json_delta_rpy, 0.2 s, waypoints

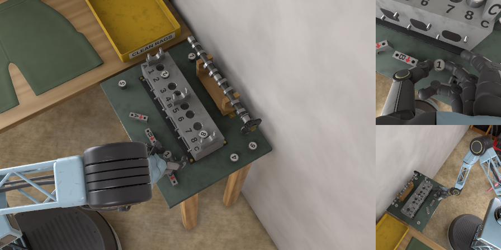R 633 -37 852, 63 24 -74, 31 -95 -4, 24, tips 0 -23 177, 30 60 178, 0 25 179, -30 -25 119. Base. Camera 457 -496 2252, 20 34 -92, 85 -53 -1

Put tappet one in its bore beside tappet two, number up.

{"arm": {"position": {"x": 0.3, "y": -0.3, "z": -0.7}, "grip": 0.06, "thumb": {"thumb_x": 0.0, "thumb_y": 12.5, "thumb_z": -4.6}, "index": {"index_x": 0.0, "index_y": 0.7, "index_z": 0.2}, "middle": {"middle_x": 0.0, "middle_y": -16.0, "middle_z": -5.3}, "ring": {"ring_x": 0.0, "ring_y": 0.0, "ring_z": -0.2}}}
